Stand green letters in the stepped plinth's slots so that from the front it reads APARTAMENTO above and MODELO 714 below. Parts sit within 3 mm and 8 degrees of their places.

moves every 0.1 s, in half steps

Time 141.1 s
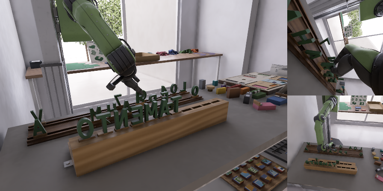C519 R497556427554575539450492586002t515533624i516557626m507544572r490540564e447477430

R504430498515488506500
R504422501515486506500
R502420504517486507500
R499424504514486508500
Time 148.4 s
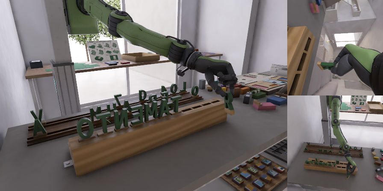C519 R567546385511562422598482500002t515533624i516557626m507544572r490540564e479492456

R486496492507536498500
R483494493507536498500
R481490496508536499500
R478490499508538499500
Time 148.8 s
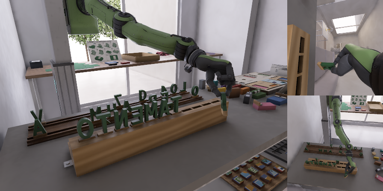C519 R563546383493566425595482475002t515533624i516557626m507544572r490540564e483492460

R474490501507536500500
R472490502507536500500
R470490503510536500500
R468488506509536501500
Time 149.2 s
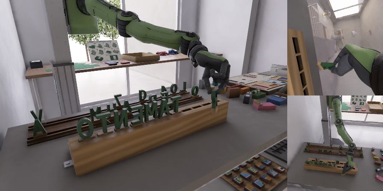C519 R556544384471571436583484446002t515533624i516557626m507544572r490540564e487491462

R466488510509536501500
R463490510509536501500
R461492513510536503500
R461496516510534503500
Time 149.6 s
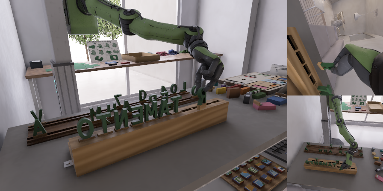C519 R547542387455575451565490425002t515533624i516557626m507544572r490540564e490489464

R461498519509532504500
R465502517509526504500
R473502513506520505500
R484502508503512502500
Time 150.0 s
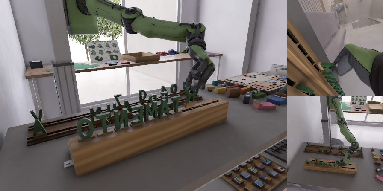C519 R540542390445576466549497413002t515533624i516557626m507544572r490540564e492487465

hold
hold
hold
hold
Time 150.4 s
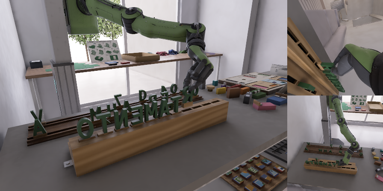C519 R539543391444576468547497412002t515533624i516557626m507544572r490540564e492487465

hold
hold
hold
R498500499
R498500496500498500500
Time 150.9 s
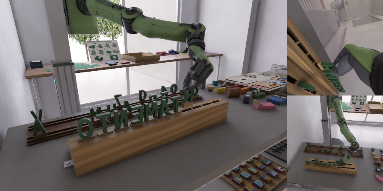C519 R539543391444576468547497412002t515533624i516557626m507544572r490540564e492487465

hold
hold
hold
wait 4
R500504500
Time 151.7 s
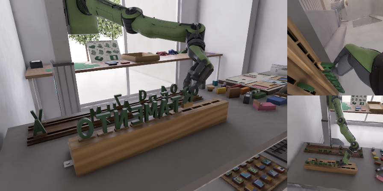C519 R539543390444576467548497412002t515533624i516557626m507544572r490540564e492487465

R500514500e500516500
R499524502e500526500
R500522500e500526500
hold
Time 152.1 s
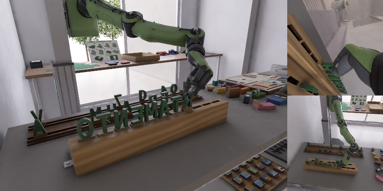C519 R539547390444576467548497412002t515533624i516557626m507544572r490540564e492491465

hold
hold
hold
hold
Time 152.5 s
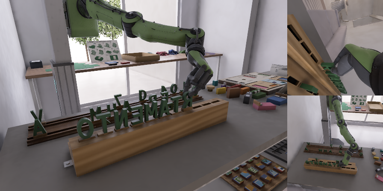C519 R539547390444576467548497412002t515533624i516557626m507544572r490540564e492491465

R500502500
R499506502e500508500
R499512502e500514500
R500510500e500514500
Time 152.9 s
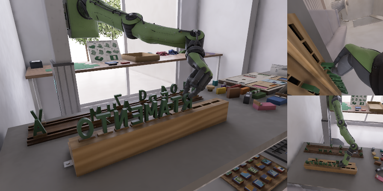C519 R539549390444576467548497412002t515533624i516557626m507544572r490540564e492493465

hold
hold
hold
R499500502t501501500i500499500
hold
